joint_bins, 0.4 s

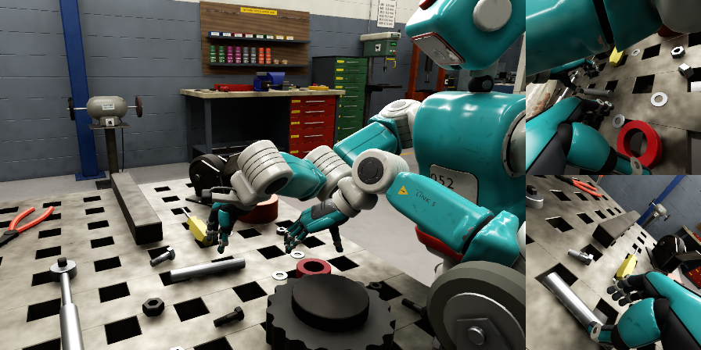R joints 73 0 -36 56 -8 -115 110, 484 -128 54, 25 -1 -97, -3 -100 0, 34, tips 10 9 82, 14 53 83, 3 53 83, -8 53 80, -19 54 72. L joints 73 25 -67 112 54 -72 46, 350 -47 53, -11 -19 -98, -79 61 -2, 63, tips 10 8 81, 14 -69 82, 3 -70 83, -8 -70 80, -19 -69 68. Torso joints 222. Camera 669 370 315, -46 -85 -27, -88 47 1

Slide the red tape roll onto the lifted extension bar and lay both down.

127 123 128 107 127 146 134 137 128 128 128 128 128 128 128 128 128 128 128 128 128 128 128 119 130 123 126 120 137 123 255 128 128 128 128 128 128 128 128 128 128 128 128 128 128 128 128
